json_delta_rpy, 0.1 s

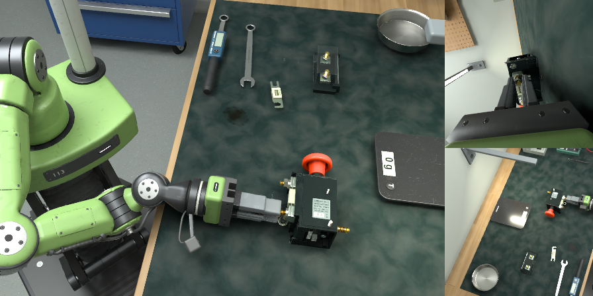R 483 255 954, 71 70 -7, -6 -5 -100, 17. Camera 739 -54 1672, -47 36 -80, 60 80 0

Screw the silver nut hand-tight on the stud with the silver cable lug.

{"arm": {"position": {"x": 0.0, "y": 0.0, "z": 0.1}, "rotation": {"roll": -0.1, "pitch": 0.2, "yaw": 0.1}, "grip": 0.14}}
